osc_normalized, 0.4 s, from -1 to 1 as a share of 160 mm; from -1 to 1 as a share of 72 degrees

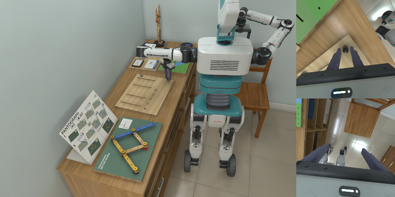R 417 -143 331, 0 0 -100, 0 -100 0, 128. L 320 397 55, 0 0 -100, -67 -75 1, 36. Base. Camera -1397 192 1344, 73 17 -66, 16 -98 -8

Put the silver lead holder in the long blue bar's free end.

[0.000, 0.000, 0.000, 0.000, 0.000, 0.000, -1.00, 0.000, -0.001, 0.000, 0.007, -0.001, 0.000, 0.76, 0.000, 0.000, 0.000]
